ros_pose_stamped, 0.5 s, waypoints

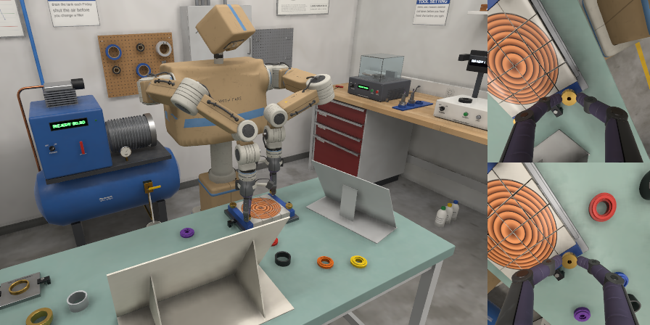R 418 -82 65, 0 0 -100, 82 -57 0, 21, tips 0 -18 146, 0 19 146. L 304 91 66, 0 0 -100, -89 45 0, 20, tips 0 19 145, 0 -18 146. Base. Camera 1322 -545 728, -81 41 -41, 45 89 -1
right_pose: {position: {x: 0.4184, y: -0.0823, z: 0.0648}, orientation: {x: -0.885, y: -0.466, z: 0.002, w: 0.000}}
right_gripper: {position: 0.0205}
right_thumb: {thumb_x: 0.0000, thumb_y: -0.0176, thumb_z: 0.1459}
right_index: {index_x: 0.0000, index_y: 0.0195, index_z: 0.1462}
left_pose: {position: {x: 0.3041, y: 0.0907, z: 0.0664}, orientation: {x: -0.525, y: 0.851, z: -0.001, w: 0.000}}
left_gripper: {position: 0.0203}
left_thumb: {thumb_x: 0.0000, thumb_y: 0.0194, thumb_z: 0.1454}
left_index: {index_x: 0.0000, index_y: -0.0175, index_z: 0.1461}
base: {forward: 0.0000, left: 0.0000, turn_left: 0.000}

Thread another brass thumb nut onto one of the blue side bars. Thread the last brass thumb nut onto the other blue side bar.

right_pose: {position: {x: 0.4186, y: -0.0824, z: 0.0598}, orientation: {x: -0.901, y: -0.435, z: 0.002, w: 0.000}}
right_gripper: {position: 0.0060}
right_thumb: {thumb_x: 0.0000, thumb_y: -0.0074, thumb_z: 0.1423}
right_index: {index_x: 0.0000, index_y: 0.0029, index_z: 0.1403}
left_pose: {position: {x: 0.3042, y: 0.0911, z: 0.0603}, orientation: {x: -0.495, y: 0.869, z: -0.001, w: 0.000}}
left_gripper: {position: 0.0054}
left_thumb: {thumb_x: 0.0000, thumb_y: 0.0091, thumb_z: 0.1417}
left_index: {index_x: 0.0000, index_y: -0.0026, index_z: 0.1408}
